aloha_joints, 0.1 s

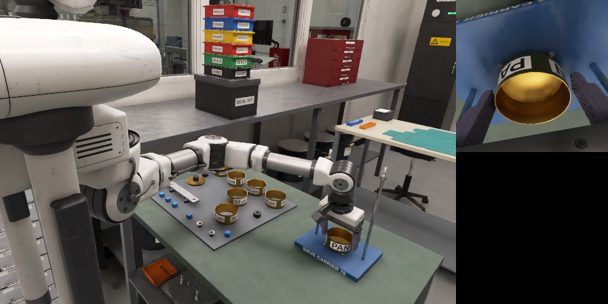R joints -17 84 90 90 109 85 111, 785 -268 892, 25 -2 -97, 8 100 0, 85. Torso joints 665. Base. Camera 8 -515 1440, 69 62 -37, 68 -73 4
[-0.298, 1.473, 1.568, 1.579, 1.903, 1.483, 1.932, 0.77, 0.665, 0.000, 0.000, 0.000]

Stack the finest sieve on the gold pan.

[-0.300, 1.474, 1.568, 1.587, 1.903, 1.485, 1.927, 0.83, 0.665, 0.000, 0.000, 0.000]
